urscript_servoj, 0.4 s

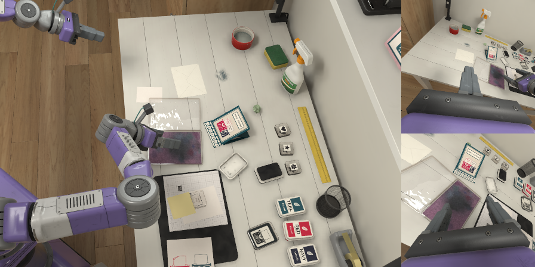R joints 46 74 52 113 33 -83 76, 548 -256 113, 61 -44 -66, -12 -87 47, 81. L joints 37 53 45 94 -4 8 125, 638 94 271, 61 -61 -50, -63 -76 15, 0. Torso joints 271. Camera 60 -633 1297, 42 23 -88, 59 -80 8
servoj([0.8008, 1.2923, 0.9005, 1.9650, 0.5807, -1.4567, 1.3341]) # right
rq_move(35) # right
servoj([0.6397, 0.9263, 0.7876, 1.6394, -0.0671, 0.1452, 2.1731]) # left
rq_move(255) # left
set_torso([0.271])

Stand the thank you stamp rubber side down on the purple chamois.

servoj([1.0813, 1.2684, 0.9793, 2.0598, 0.5150, -1.3742, 1.5131]) # right
servoj([0.6395, 0.9268, 0.7869, 1.6394, -0.0671, 0.1443, 2.1732]) # left
